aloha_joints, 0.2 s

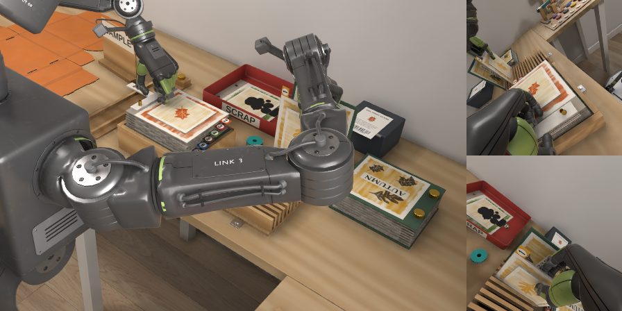R joints 109 55 -101 95 77 -66 45, 568 -280 943, -2 2 -100, 100 -1 -2, 2, tips 15 38 124, 23 55 125, 6 54 125, -10 40 63, -21 39 57. L joints 103 36 -105 90 128 -59 -49, 469 74 883, -4 3 -100, 5 100 3, 18, tips 17 -23 107, 17 -70 107, 6 -44 74, -10 -41 65, -22 -39 58. Torso joints 302. Base. Camera -381 -716 1632, 66 43 -62, 59 -80 7
[1.795, 0.630, -1.830, 1.579, 2.243, -1.029, -0.863, 0.19, 0.017, -0.023, 0.107, 0.017, -0.070, 0.107, 0.006, -0.044, 0.074, -0.010, -0.041, 0.065, -0.022, -0.039, 0.058, 1.904, 0.958, -1.768, 1.666, 1.349, -1.156, 0.790, 0.02, 0.015, 0.038, 0.124, 0.023, 0.055, 0.125, 0.006, 0.054, 0.125, -0.010, 0.040, 0.063, -0.021, 0.039, 0.057, 0.302, 0.000, 0.000, 0.000]

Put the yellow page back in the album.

[1.801, 0.629, -1.826, 1.578, 2.245, -1.036, -0.858, 0.19, 0.018, -0.023, 0.107, 0.017, -0.070, 0.107, 0.006, -0.044, 0.074, -0.010, -0.040, 0.065, -0.021, -0.040, 0.059, 1.904, 0.959, -1.768, 1.666, 1.350, -1.157, 0.789, 0.00, 0.017, 0.053, 0.119, 0.022, 0.047, 0.123, 0.006, 0.045, 0.121, -0.010, 0.040, 0.061, -0.020, 0.040, 0.054, 0.302, 0.000, 0.000, 0.000]
